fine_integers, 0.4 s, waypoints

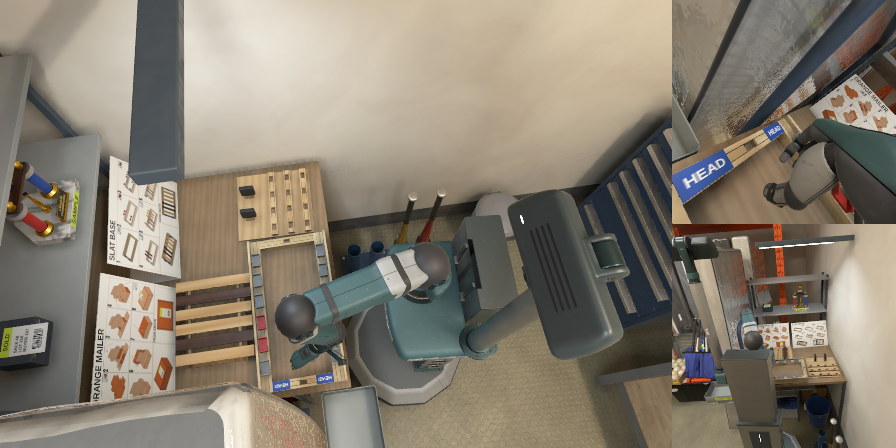R 410 149 82, 3 -1 -100, 93 37 2, 21, tips 15 22 124, 15 72 125, 7 44 74. Base. Camera 265 345 1640, 1 -41 -91, -100 5 -3
41050,14856,8237,17445,25815,176,2127,1500,2169,12403,1501,7222,12541,658,4370,7417,0,0,0

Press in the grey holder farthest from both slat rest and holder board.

33749,14258,7452,17399,25897,156,2149,1480,2167,12397,1490,7204,12534,654,4366,7335,1,-1,3
